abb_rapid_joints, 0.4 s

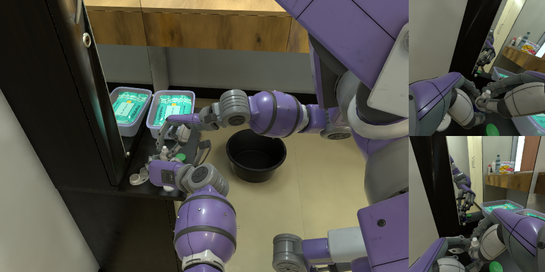R joints 22 31 3 131 13 -56 68, 505 -249 69, 45 43 -78, 80 -58 14, 15, tips 15 31 125, 24 60 126, 7 61 125, -10 41 66. L joints 84 4 -89 90 -13 -54 138, 506 -242 33, 17 -80 -57, -98 -20 0, 23, tips 15 -28 124, 26 -67 125, 7 -66 125, -10 -43 56. Torso joints 203. Camera 314 318 661, 11 -73 -68, -99 -13 -2
T_ROB_R: MoveAbsJ [22.5,31.2,3.5,131.1,13.4,-55.8,68.0], vmax, fine, tool0;
T_ROB_R: g_MoveTo 14.7;
T_ROB_R: Set_thumb [15.2,30.7,124.6];
T_ROB_R: Set_index [24.2,59.7,125.9];
T_ROB_R: Set_middle [6.6,61.2,125.1];
T_ROB_R: Set_ring [-9.8,40.5,66.3];
T_ROB_L: MoveAbsJ [84.0,4.2,-88.5,89.7,-13.0,-53.9,138.4], vmax, fine, tool0;
T_ROB_L: g_MoveTo 23.3;
T_ROB_L: Set_thumb [14.7,-28.1,124.2];
T_ROB_L: Set_index [25.5,-66.5,125.2];
T_ROB_L: Set_middle [7.2,-66.4,125.2];
T_ROB_L: Set_ring [-10.0,-42.8,56.3];
Set_torso [202.8];

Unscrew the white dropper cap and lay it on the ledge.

T_ROB_R: MoveAbsJ [22.5,31.2,3.5,131.1,13.4,-55.9,68.1], vmax, fine, tool0;
T_ROB_R: g_MoveTo 0.0;
T_ROB_R: Set_thumb [16.3,48.3,119.5];
T_ROB_R: Set_index [21.9,52.1,122.6];
T_ROB_R: Set_middle [5.3,50.0,121.9];
T_ROB_R: Set_ring [-9.8,40.6,61.0];
T_ROB_L: MoveAbsJ [84.0,4.2,-88.5,89.6,-12.9,-53.9,138.4], vmax, fine, tool0;
T_ROB_L: g_MoveTo 8.8;
T_ROB_L: Set_thumb [20.6,-65.3,107.1];
T_ROB_L: Set_index [21.6,-46.4,118.2];
T_ROB_L: Set_middle [5.6,-47.0,116.8];
T_ROB_L: Set_ring [-10.0,-42.1,56.8];
